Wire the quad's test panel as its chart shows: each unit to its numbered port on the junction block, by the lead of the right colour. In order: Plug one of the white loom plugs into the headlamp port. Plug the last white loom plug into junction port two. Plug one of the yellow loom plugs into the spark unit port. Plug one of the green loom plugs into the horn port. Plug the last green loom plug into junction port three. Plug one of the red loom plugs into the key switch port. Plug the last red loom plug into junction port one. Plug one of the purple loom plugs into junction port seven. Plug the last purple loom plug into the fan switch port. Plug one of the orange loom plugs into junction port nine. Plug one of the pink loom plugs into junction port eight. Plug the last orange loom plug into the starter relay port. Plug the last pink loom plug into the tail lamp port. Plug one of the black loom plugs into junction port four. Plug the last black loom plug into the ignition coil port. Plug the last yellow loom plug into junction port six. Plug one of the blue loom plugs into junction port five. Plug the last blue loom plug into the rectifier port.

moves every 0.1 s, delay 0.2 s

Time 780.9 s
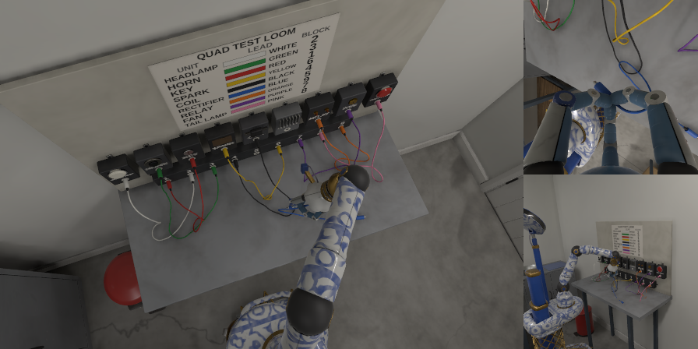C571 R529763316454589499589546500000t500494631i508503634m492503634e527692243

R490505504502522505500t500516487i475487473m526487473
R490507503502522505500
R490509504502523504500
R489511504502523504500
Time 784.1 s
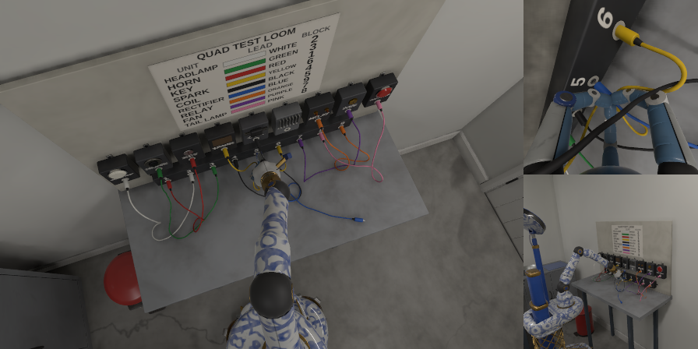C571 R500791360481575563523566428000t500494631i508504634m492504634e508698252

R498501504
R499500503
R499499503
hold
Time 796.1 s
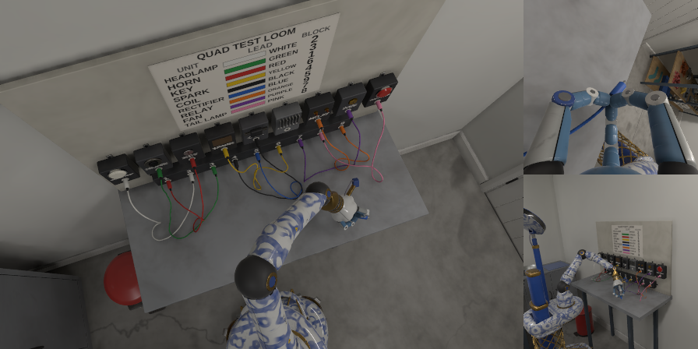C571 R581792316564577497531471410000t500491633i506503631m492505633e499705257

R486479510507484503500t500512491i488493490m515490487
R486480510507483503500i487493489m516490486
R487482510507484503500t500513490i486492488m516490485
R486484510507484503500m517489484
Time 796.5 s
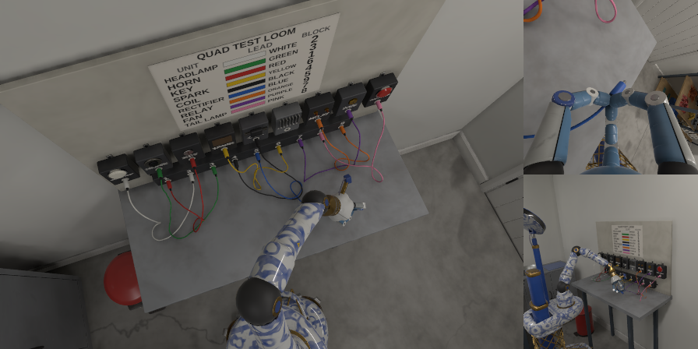C571 R574783320559579519553481417000t500491633i506503631m493505633e503694244

R486486510507484504500t500514489i485491487
R486487510507484504500m518488483
R487488510507483505500i484491486m519488482
R486490510507483505500
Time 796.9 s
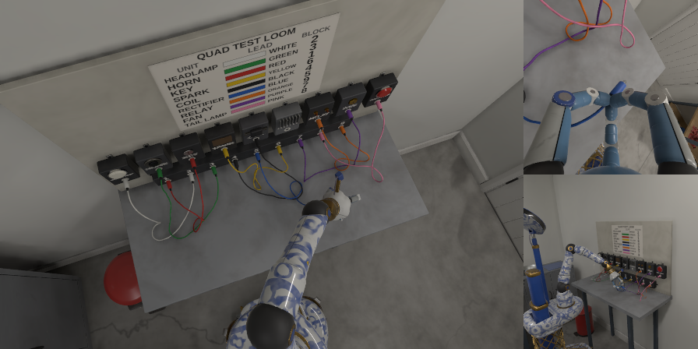C571 R568776325547578541572492431000t500492633i505503631m493505633e511688233

R487491510507484505500t500516487i483490484m520487480
R486492511506484505500i482490484
R486492511506483506500i482489483m521487479
R486492510507483506500t500517486i481489482m522486478
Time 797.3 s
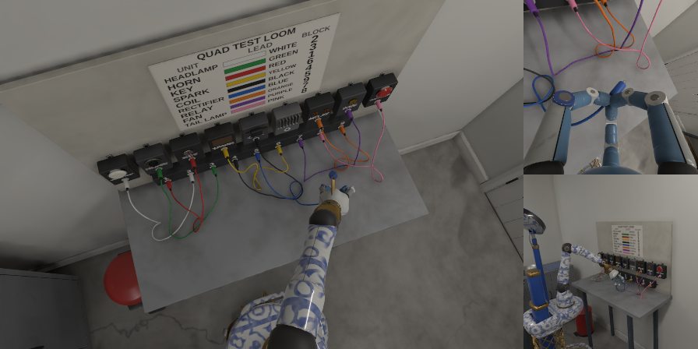C571 R561771331530576558587504451000t500492633i505503631m493505634e520685226

R486493510507483507500t500518485i480489481m522486477
R485493512506483507500
R485492513506483507500t500519484i479488479m523486475
R485492513506483508500m524485474
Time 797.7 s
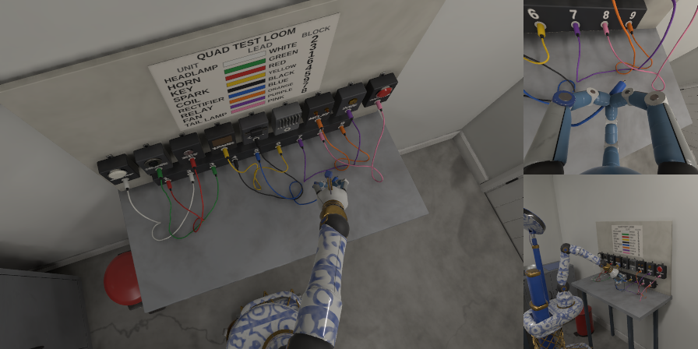C571 R555768335508572569595515474000t500492633i505503631m493505634e527685224

R486493513506484508500
R486494513506484508500
R486494513505483509500
R486495513505483509500
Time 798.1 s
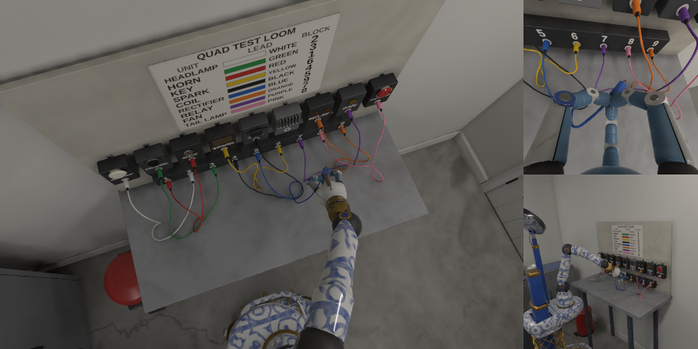C571 R548765341484565574597525499000t500492634i505503631m493505634e531686228

R487496513505484509500
R487495513504484509500e520512520
R486495513504483509500e520513522
R487495512504484509500e518515524
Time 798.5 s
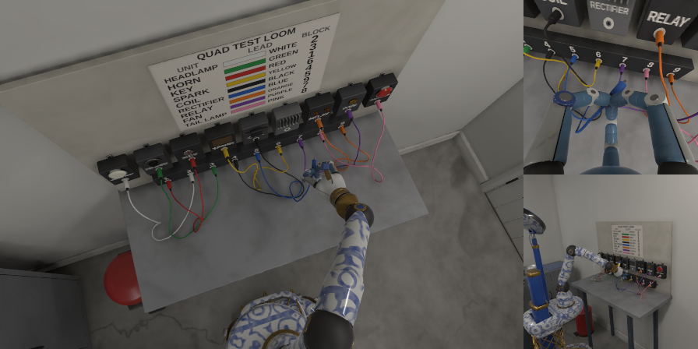C571 R541763346459557571590536524000t500492634i505503631m493505634e538690237

R485496513503484509500e518517525
R486496514502484509500
R487497517502486509500
R486499520502489507500
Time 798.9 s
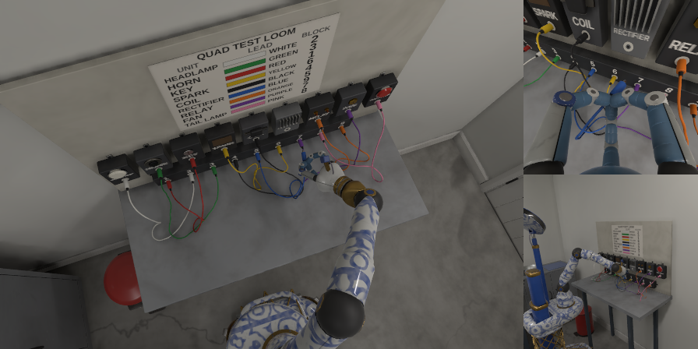C571 R534760351436547560576545546000t500492634i505503631m493505634e546698247

R487502523501494504500
R490503524501498502500
R493502517
R497501508
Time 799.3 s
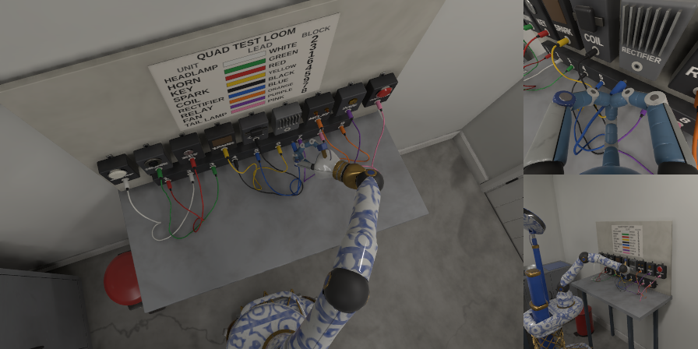C571 R528760360424541551565550557000t500492634i505503631m493505634e549707258

Rt500518485i480488481m523486477
R500500501t500514488i484491486m519488482
hold
Rt500515488
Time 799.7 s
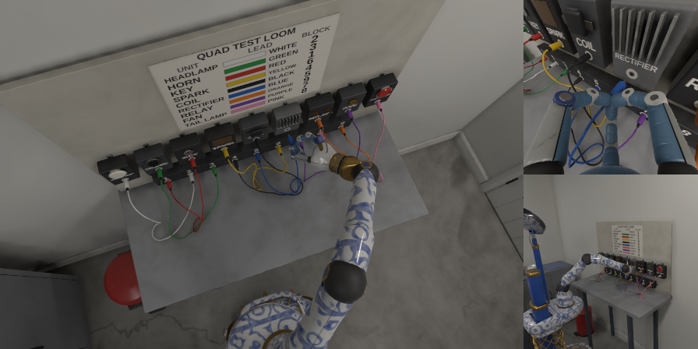C571 R527761364424540551565550557000t500492634i505503632m493505634e549708259

hold
R499499504499499500500
R499499508
R498500509499499500500
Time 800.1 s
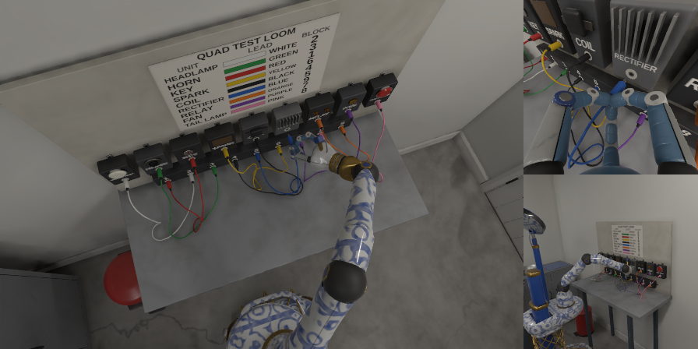C571 R527760365424540551565551557000t500492634i505503632m493505634e549708260

R498500507
R498500506
R498502505
R498502504
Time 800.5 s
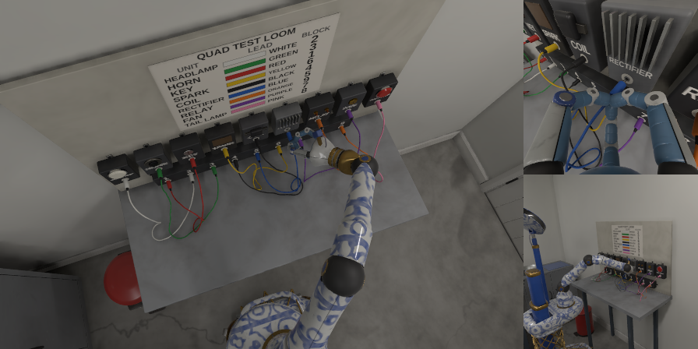C571 R526761368423541550564551557000t500492634i505503632m493505634e549711263

R498501504i483490484m520487480
R498501504t500517486i481489482m522486478
R498500504t500519484i479488479m523485475
Rt500519483i478487478m524485473
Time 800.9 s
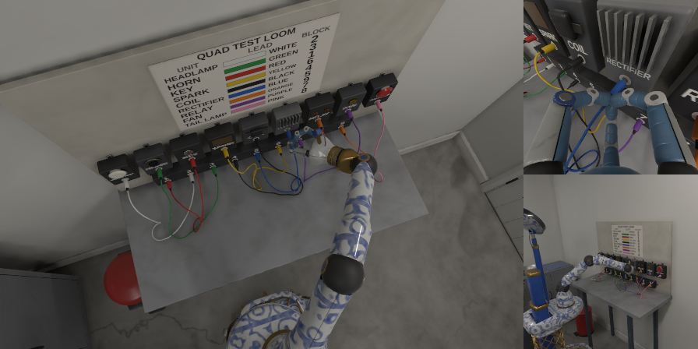C571 R526761369423541550564551557000t500492634i505503632m493505634e549712264

hold
hold
R498499505
R498498506
R497499506
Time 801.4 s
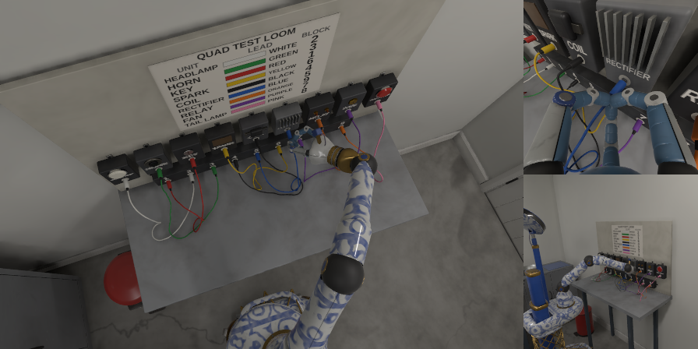C571 R526761369423541550564551557000t500492634i505503632m493505634e549713264

R496500506
R496501507
hold
R497500505
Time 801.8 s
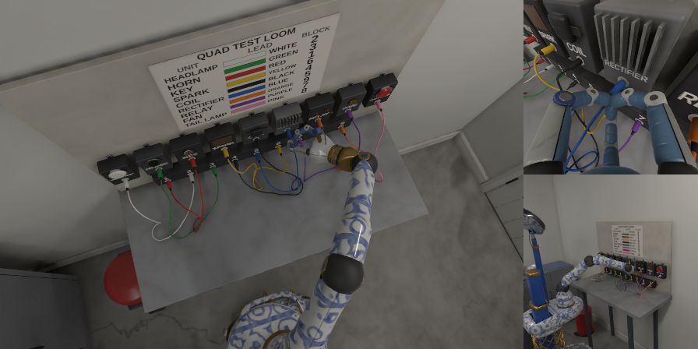C571 R525760370423541550564551557000t500492634i505503632m493505634e549713265

hold
R497501505
hold
R498501502
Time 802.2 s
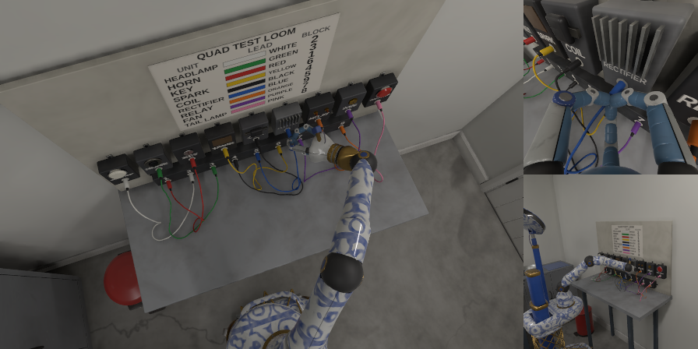C571 R525760370423541550564551557000t500492634i505503632m492505634e549713265

R499501500
R499501499500499500500
R499501499
Rt500517486i482489483m521487479
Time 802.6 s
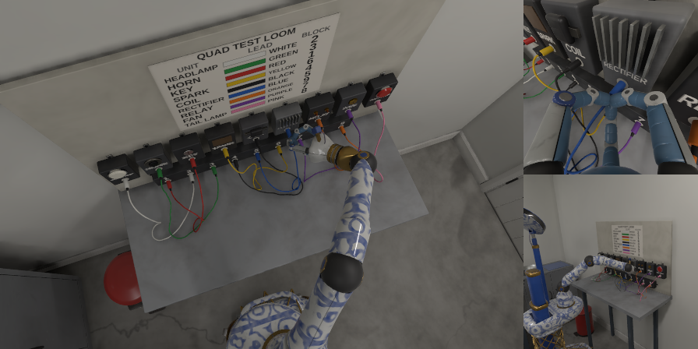C571 R525760370423541549564551557000t500492634i505503632m493505634e549713264

hold
Rt500518484i480488480m523486476
Rt500520483i478488478m524485474
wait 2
Rt500517485i481489481m522486477
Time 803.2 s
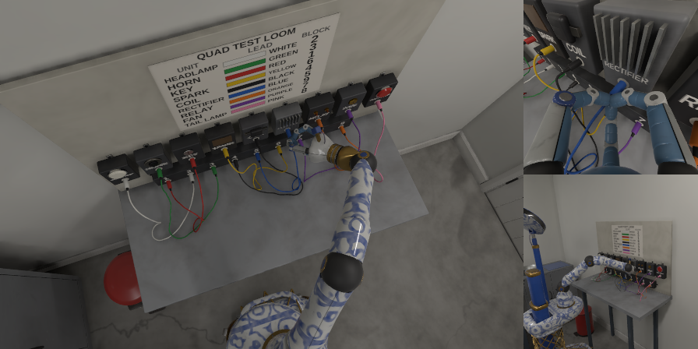C571 R525760370423541549564551558000t500492634i505503632m493505634e549713265

Rt500505492i493495491m510493488
Rt500492498i507504499m495502496
Rt500487500i513507501m489505498
Rt500486502i512508503m487506500
Rt500493501i508505502m492504502
hold
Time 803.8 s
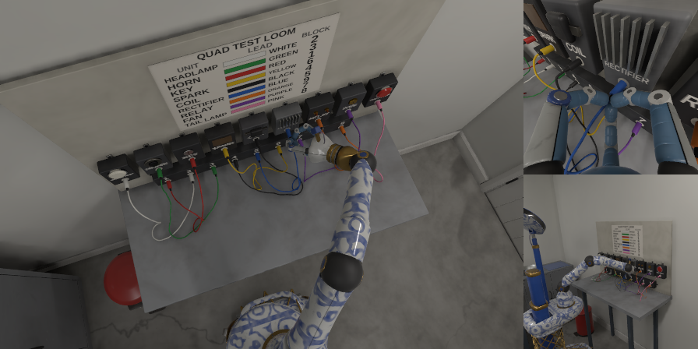C571 R525761370423541549564551558016t500482633i513507631m487508631e549713264

R500499500t500501499
hold
R501500499
R502499497
R504498495
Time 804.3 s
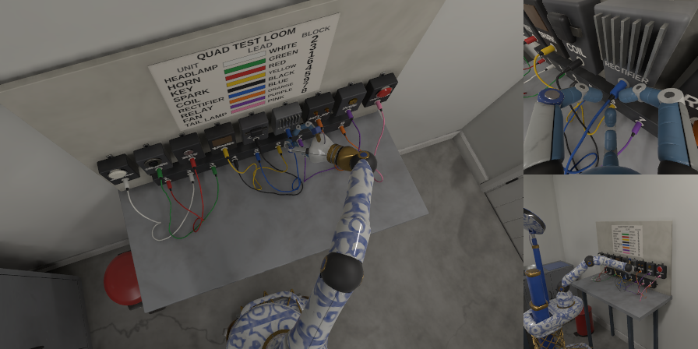C571 R525761370423541549564551558026t500479632i518511633m481510633e549713264

R507496494
R512494493
R515492493
R515491493
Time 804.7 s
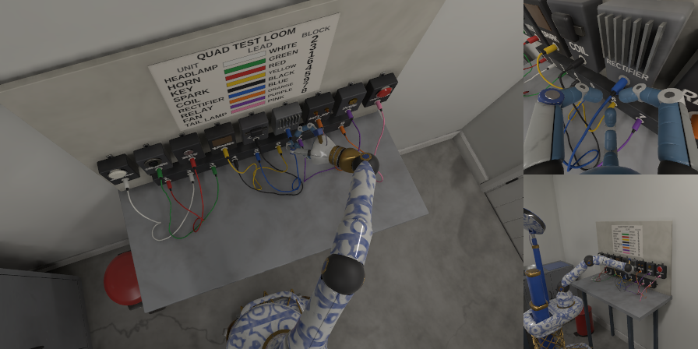C571 R528759368423541549564551558026t500479632i518511633m481510633e550712262

R512493495
R507496497
R503498500
hold
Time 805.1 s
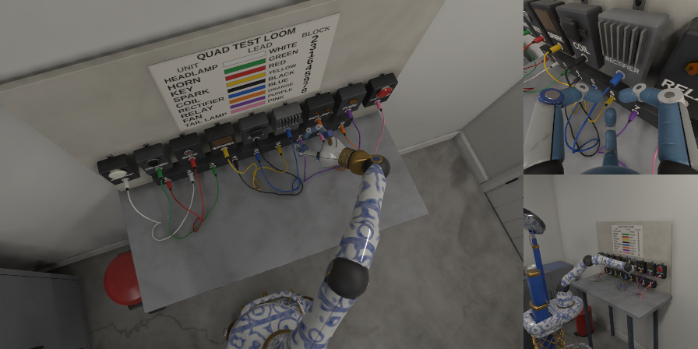C571 R533756365423541549564551558026t500479632i518511633m481510633e552711261

R500500500
hold
hold
R502494492499502496500t500494500i505503500m495503500
R505488483497504492500t500489501i510506501m490506501
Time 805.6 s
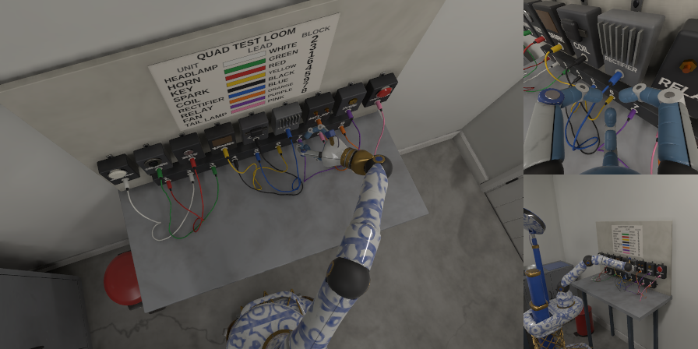C571 R534756365423541549564551558026t500479632i518511633m481510633e552711261

R507482475496505489500t500487505i514508507m487508507
R508480473495506487500t500485512i511507511m489507511
R508480472494506486500i510506510m490506510
R508479471494506486500m494503506
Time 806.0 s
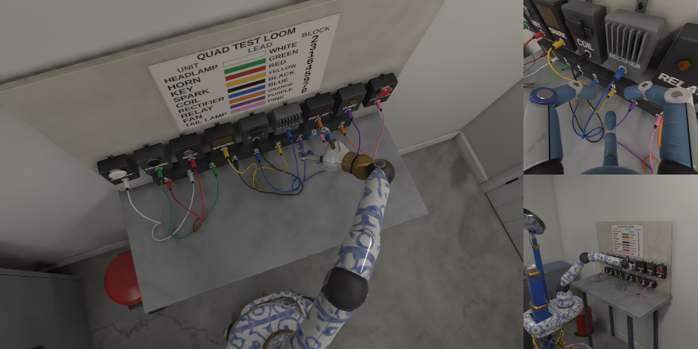C571 R537751357432552552573545551052t500466636i530517637m470517637e545699250

R508479471494506486500t500497502
R509480472494506487500t500499500i501500501
R508482475494506488500
R506485479494505489500
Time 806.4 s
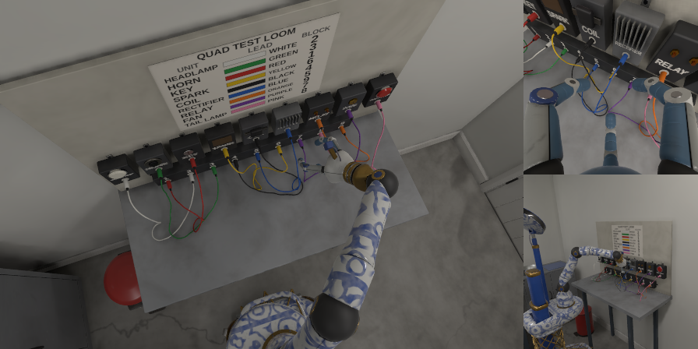C571 R541742345450568553586532540070t500458645i537522645m462521645e536690237

R503490487496503492500t500499500
R502495494
R501499498499500499500
hold
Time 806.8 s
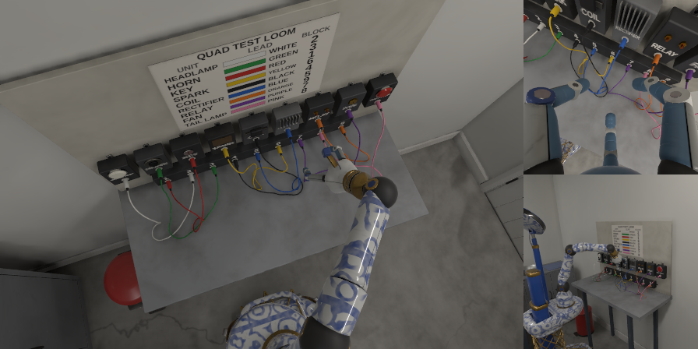C571 R543737337463577552592522533070t500457645i538522645m462521645e532687231

hold
hold
hold
hold
